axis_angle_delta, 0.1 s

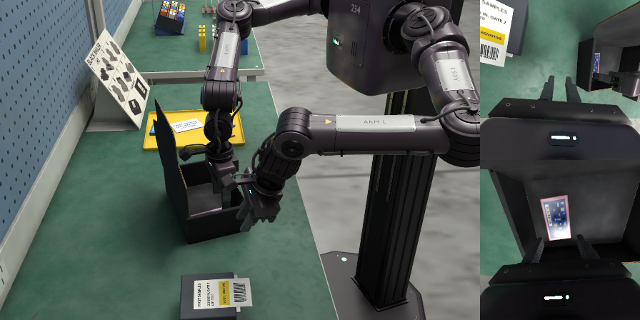R 496 50 69, 0 0 -100, 0 -100 0, 67. L 506 251 141, 23 -34 -91, -8 -94 33, 22. Base. Camera 792 1043 806, -28 -81 -52, -94 34 -1

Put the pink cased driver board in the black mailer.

right position: -0.2 -0.3 3.6; rotation: -0.06 0.06 -1.00 1.0; gripper: 7.6
left position: 0.0 0.0 0.0; rotation: 0.99 0.00 0.16 0.1
base: 0.0 0.0 0.0
